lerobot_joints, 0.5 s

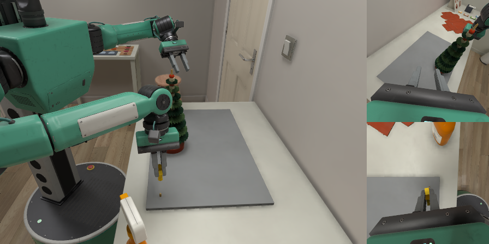R joints 91 41 -91 100 -103 96 116, 627 -236 115, 14 -22 -97, -85 -53 0, 10. L joints 90 67 -75 130 -101 55 26, 545 187 262, 57 -52 -64, -67 -74 0, 36. Torso joints 544. Base. Camera 829 -668 591, -25 80 -55, 95 32 2
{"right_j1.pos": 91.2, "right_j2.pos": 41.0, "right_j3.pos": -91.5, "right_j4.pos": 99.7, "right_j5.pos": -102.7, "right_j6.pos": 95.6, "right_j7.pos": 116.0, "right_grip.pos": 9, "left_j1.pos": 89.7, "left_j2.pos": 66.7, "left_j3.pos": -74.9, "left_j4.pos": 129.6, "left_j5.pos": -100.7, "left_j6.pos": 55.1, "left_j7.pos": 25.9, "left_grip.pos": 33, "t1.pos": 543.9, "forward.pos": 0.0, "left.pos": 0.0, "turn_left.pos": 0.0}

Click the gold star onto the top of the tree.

{"right_j1.pos": 95.0, "right_j2.pos": 40.5, "right_j3.pos": -90.4, "right_j4.pos": 102.4, "right_j5.pos": -100.5, "right_j6.pos": 94.4, "right_j7.pos": 98.8, "right_grip.pos": 6, "left_j1.pos": 85.9, "left_j2.pos": 77.8, "left_j3.pos": -78.3, "left_j4.pos": 130.5, "left_j5.pos": -103.4, "left_j6.pos": 49.2, "left_j7.pos": 23.1, "left_grip.pos": 33, "t1.pos": 544.4, "forward.pos": 0.1, "left.pos": -0.2, "turn_left.pos": 0.0}
